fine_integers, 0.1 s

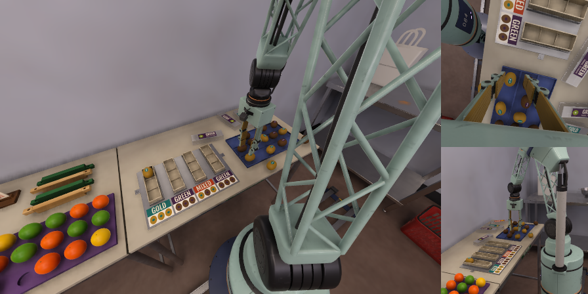R 423 -198 976, 2 3 -100, 100 8 2, 57. Base. Head -30 46. Camera 49 170 1493, 60 -35 -72, -50 -87 0
42325,-19768,97558,-21289,-22989,-527,5722,0,0,0,-5219,8034

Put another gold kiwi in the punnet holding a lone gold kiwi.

41476,-22048,96158,-22145,-22299,2,5722,-5,2,1,-5216,8036
